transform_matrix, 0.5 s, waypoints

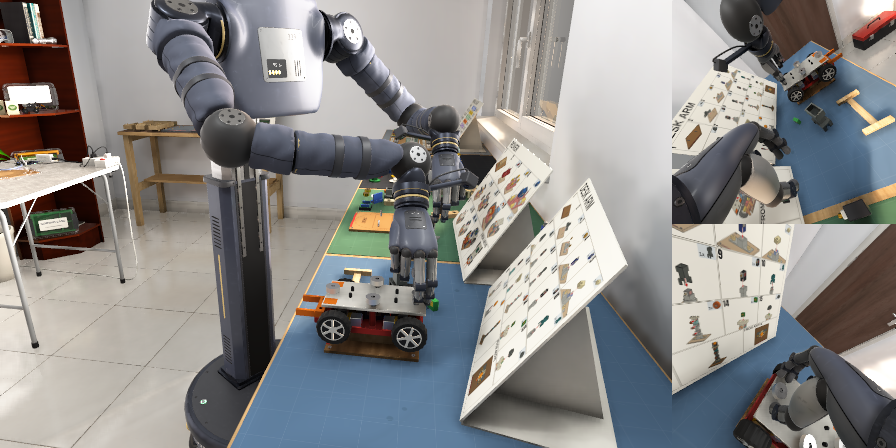R 598 -103 856, -1 0 -100, 69 -72 0, 37, tips 15 22 124, 24 73 126, 6 74 125, -10 41 61, -22 40 54. L 449 169 896, 0 0 -100, -67 74 0, 37, tips 14 -20 125, 23 -73 125, 7 -73 125, -10 -40 66, -21 -39 59. Base. Camera 995 -687 1216, -68 66 -33, 70 72 0
right matrix: 0.721 0.693 -0.007 0.598 0.693 -0.721 -0.004 -0.103 -0.008 -0.002 -1.000 0.856; gripper: 0.037; thumb: 0.015 0.022 0.124; index: 0.024 0.073 0.126; middle: 0.006 0.074 0.125; ring: -0.010 0.041 0.061; little: -0.022 0.040 0.054
left matrix: -0.745 -0.667 0.003 0.449 -0.667 0.745 0.001 0.169 -0.002 -0.001 -1.000 0.896; gripper: 0.037; thumb: 0.014 -0.020 0.125; index: 0.023 -0.073 0.125; middle: 0.007 -0.073 0.125; ring: -0.010 -0.040 0.066; little: -0.021 -0.039 0.059
base: 0.000 0.000 0.000

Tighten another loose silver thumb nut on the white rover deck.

right matrix: -0.215 0.977 -0.004 0.597 0.977 0.215 -0.003 -0.104 -0.002 -0.005 -1.000 0.856; thumb: 0.015 0.021 0.124; index: 0.023 0.073 0.126; middle: 0.007 0.073 0.125; ring: -0.010 0.041 0.065; little: -0.022 0.040 0.058
left matrix: -0.745 -0.667 0.002 0.448 -0.667 0.745 0.001 0.169 -0.002 -0.001 -1.000 0.894; thumb: 0.015 -0.020 0.125; index: 0.024 -0.073 0.125; little: -0.021 -0.039 0.060
